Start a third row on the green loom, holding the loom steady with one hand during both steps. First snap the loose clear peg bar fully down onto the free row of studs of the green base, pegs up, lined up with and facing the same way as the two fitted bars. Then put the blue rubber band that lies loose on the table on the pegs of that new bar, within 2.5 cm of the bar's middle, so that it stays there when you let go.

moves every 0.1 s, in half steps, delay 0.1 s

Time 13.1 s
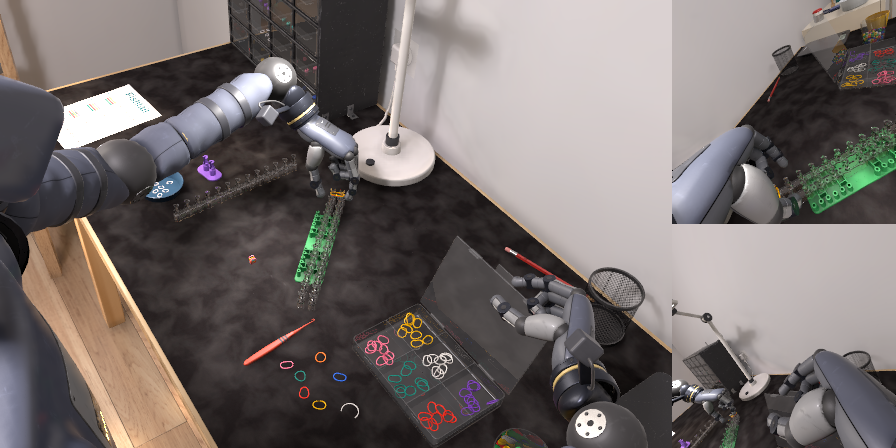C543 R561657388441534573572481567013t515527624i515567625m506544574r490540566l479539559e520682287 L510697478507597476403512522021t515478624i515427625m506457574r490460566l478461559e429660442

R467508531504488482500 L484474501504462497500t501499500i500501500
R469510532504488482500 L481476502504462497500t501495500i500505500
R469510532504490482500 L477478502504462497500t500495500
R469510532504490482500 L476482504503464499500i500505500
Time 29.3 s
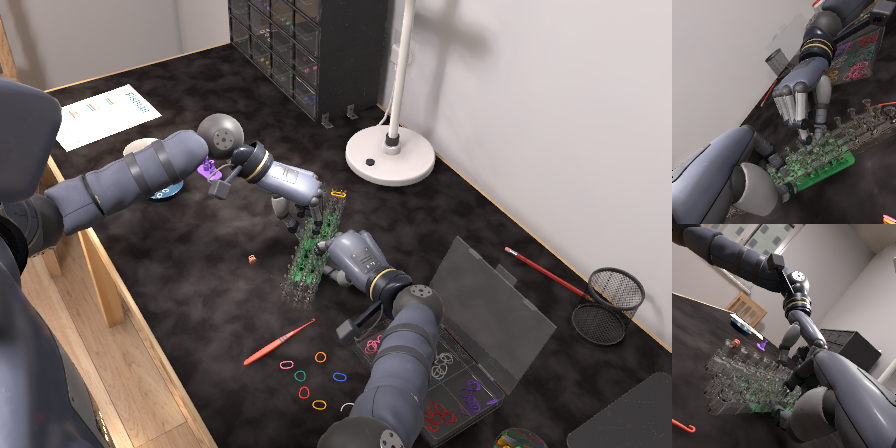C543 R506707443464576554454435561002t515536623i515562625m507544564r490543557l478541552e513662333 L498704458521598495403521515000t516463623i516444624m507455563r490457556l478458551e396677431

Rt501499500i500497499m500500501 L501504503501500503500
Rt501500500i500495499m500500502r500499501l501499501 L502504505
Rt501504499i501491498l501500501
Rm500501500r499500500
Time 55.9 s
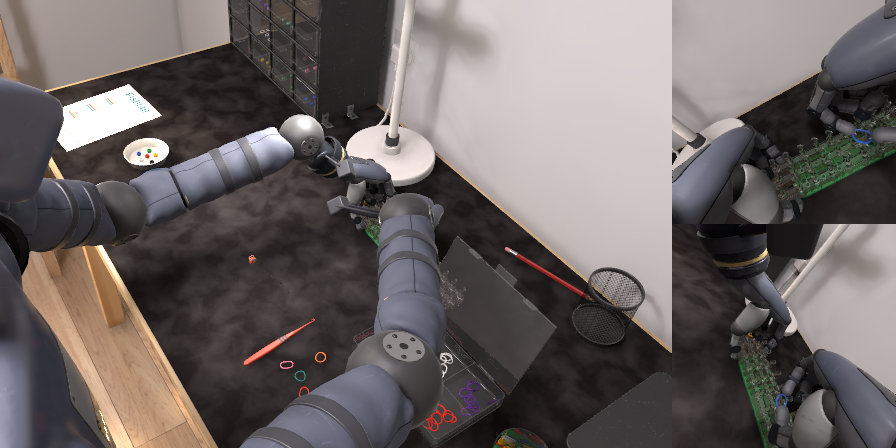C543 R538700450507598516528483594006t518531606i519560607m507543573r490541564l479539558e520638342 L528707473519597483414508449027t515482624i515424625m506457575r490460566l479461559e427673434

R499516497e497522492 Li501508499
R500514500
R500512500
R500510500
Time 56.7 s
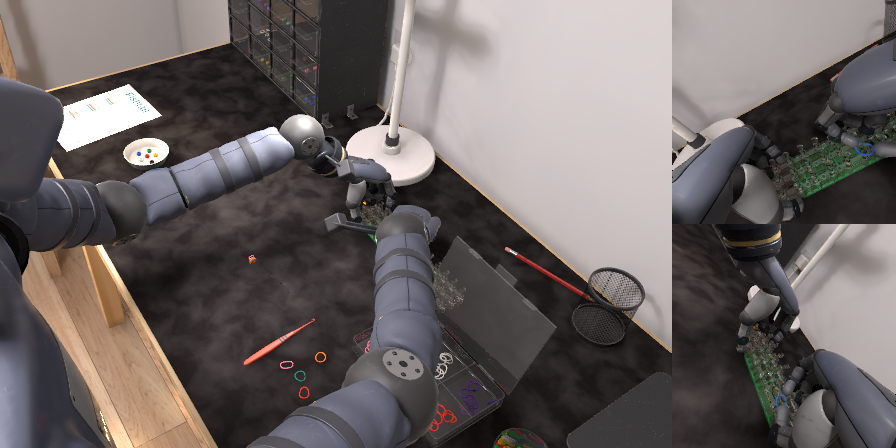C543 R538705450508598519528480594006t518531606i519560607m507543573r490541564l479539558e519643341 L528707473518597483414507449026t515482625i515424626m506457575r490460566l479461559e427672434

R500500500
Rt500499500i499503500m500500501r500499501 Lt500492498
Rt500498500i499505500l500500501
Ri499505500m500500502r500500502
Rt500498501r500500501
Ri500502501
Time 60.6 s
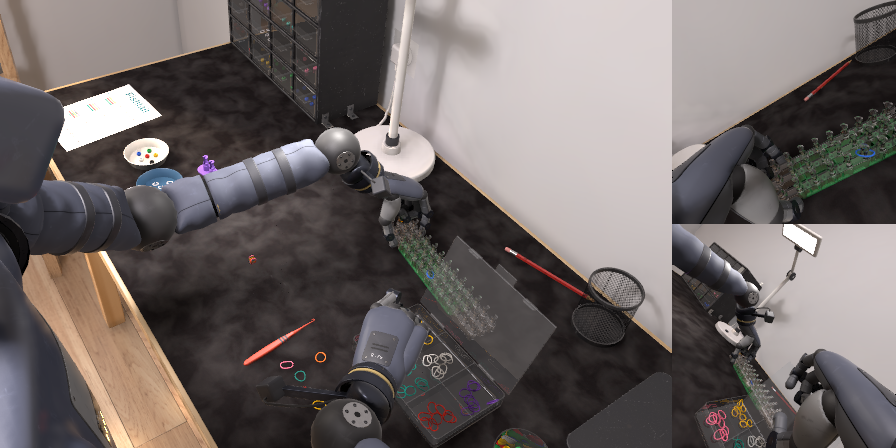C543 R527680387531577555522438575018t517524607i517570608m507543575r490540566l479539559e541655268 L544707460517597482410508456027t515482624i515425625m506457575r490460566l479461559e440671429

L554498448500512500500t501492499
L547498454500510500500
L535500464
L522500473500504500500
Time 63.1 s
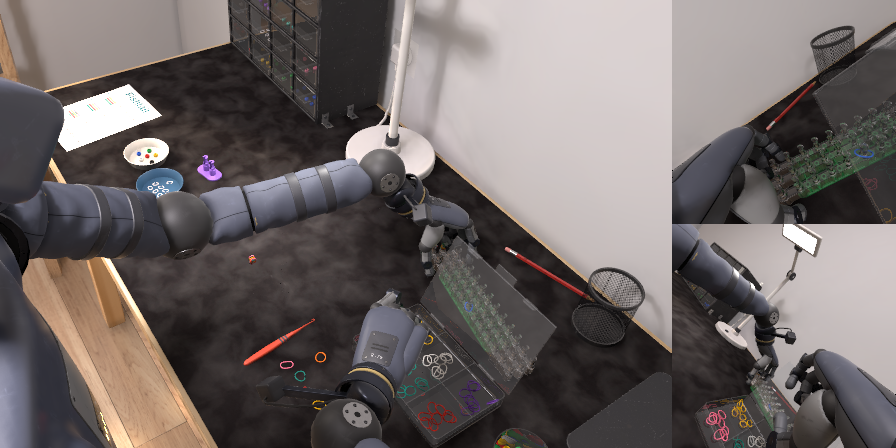C543 R527680387531577555522438575018t517524607i517570608m507543575r490540566l479539559e541655268 L558707445515597480406507466038t515490624i516417625m506457575r490460566l479461559e453667423

L499448502501500498500
L481438507510498494500
L458438513519496489500
L435446515525496485500
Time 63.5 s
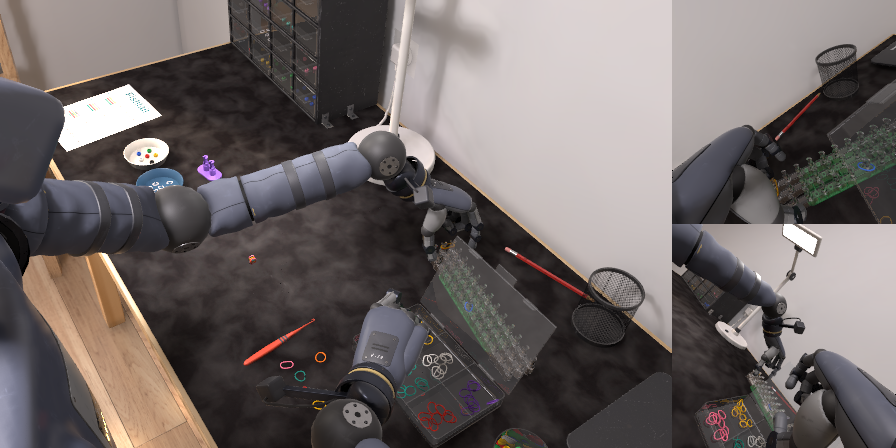C543 R527680387531577555522438575018t517524607i517570608m507543575r490540566l479539559e541655268 L557697446517597483407510465038t515490624i516416625m506456575r490460566l479461559e451667425

L423454516526496484500e407534526
L418466514526496484500e401530521
L416472513526494484500
L416476513526494484500
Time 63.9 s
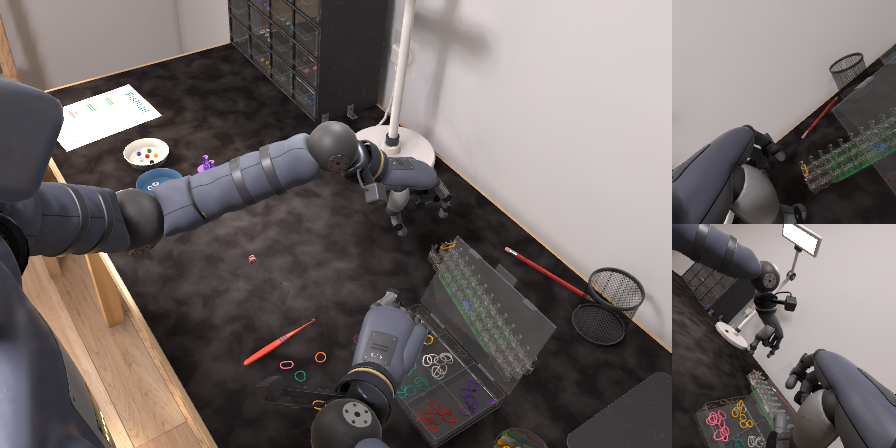C543 R527680387531577555522438575018t517524607i517570608m507543575r490540566l479539559e541655268 L542686451529596502410528466038t515490624i516416625m506456575r490460566l479461559e432674430

L414480512526496484500
L414482512526496484500
L414484512528496484500
L421486511528496484500
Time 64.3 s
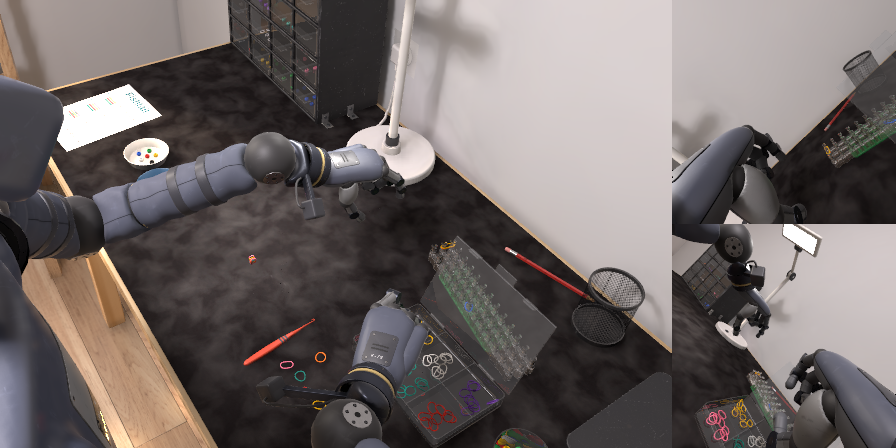C543 R527680387531577555522438575018t517524607i517570608m507543575r490540566l479539559e540655268 L524681454540589522416546469038t515490624i516416625m506456575r490460566l479461559e410679431

L434490508525496485500
L460496505516496490500
L486500502
hold
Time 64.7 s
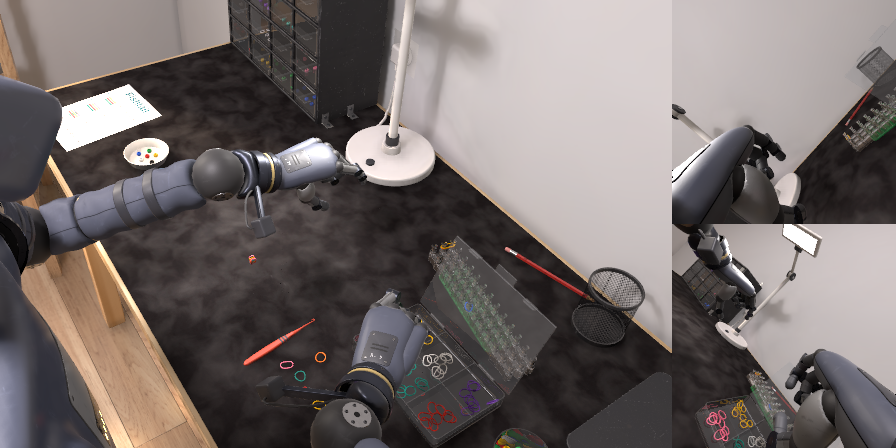C543 R527680387531577555522438575018t517524607i517570608m507543575r490540566l479539559e540655268 L511679457548579537423559476038t515490624i516416625m506456575r490460566l479461559e393681427

hold
hold
hold
hold
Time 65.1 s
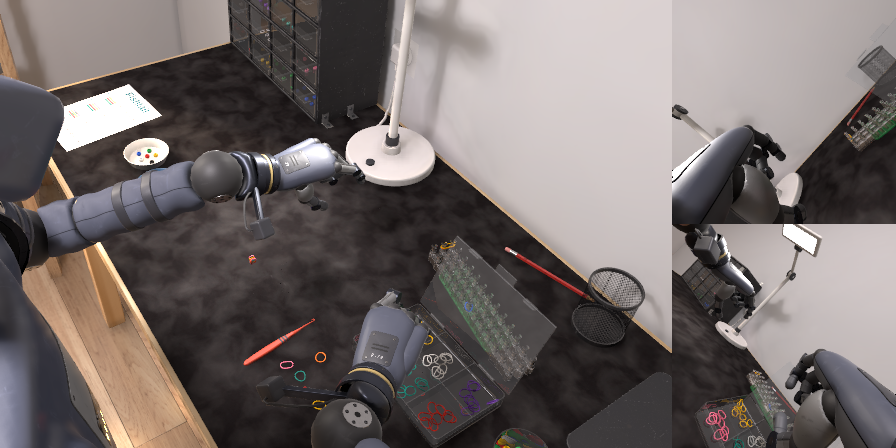C543 R527680387531577555522438575018t517524607i517570608m507543575r490540566l479539559e540655268 L511679457548579538423559476038t515490624i516416625m506456575r490460566l479461559e393681426

hold
hold
hold
hold
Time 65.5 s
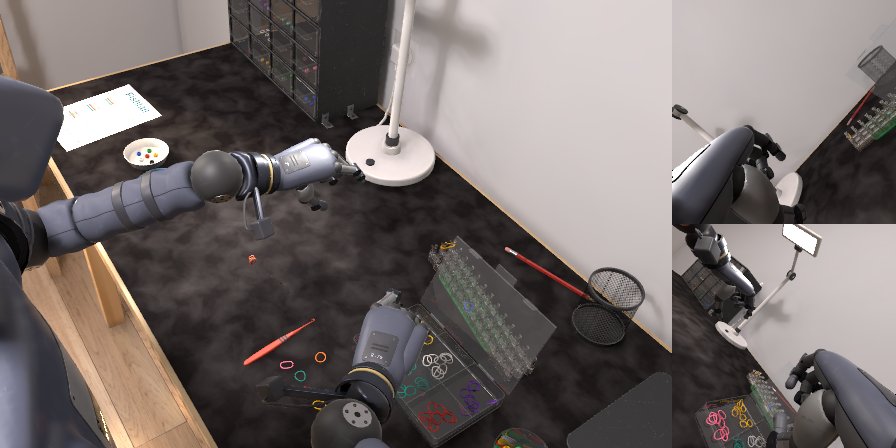C543 R527680387531577555522438575018t517524607i517570608m507543575r490540566l479539559e540655268 L511679457548579538423559476038t515490624i516416625m506456575r490460566l479461559e393681426

hold
hold
hold
hold
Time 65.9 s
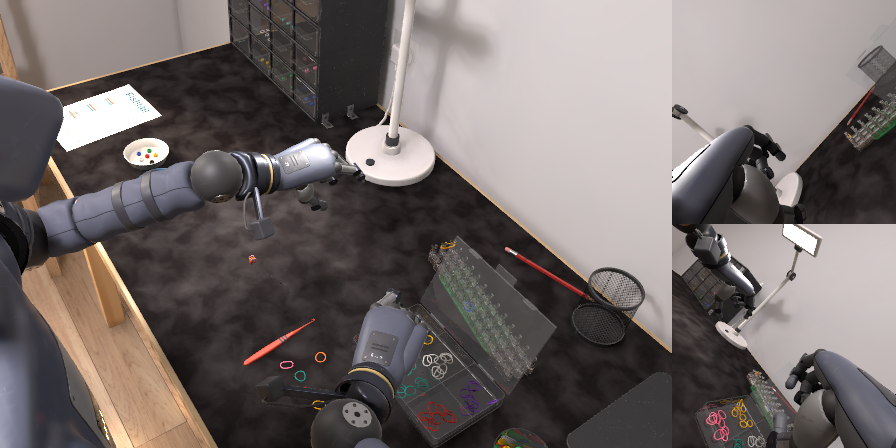C543 R527680387531577555522438575018t517524607i517570608m507543575r490540566l479539559e540655268 L511679457548579538423559476038t515490624i516416625m506456575r490460566l479461559e393681426

done
